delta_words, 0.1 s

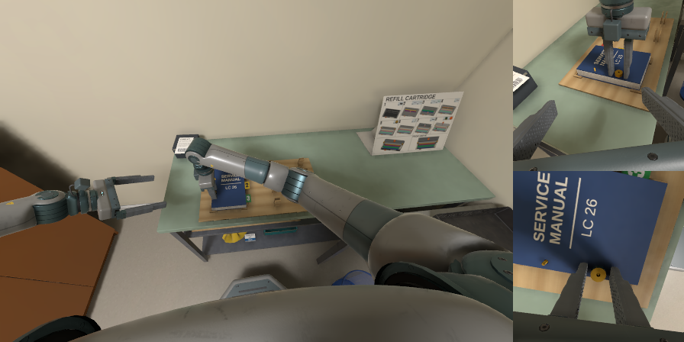R -184 683 396, 0 100 -1, 15 0 -99, 34. L -367 572 337, 69 53 50, 59 0 -81, 128. Base. Head -8 53. Camera 737, 0 80 60, 100 0 0

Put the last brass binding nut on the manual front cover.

R up 16 L right 0 B500500500
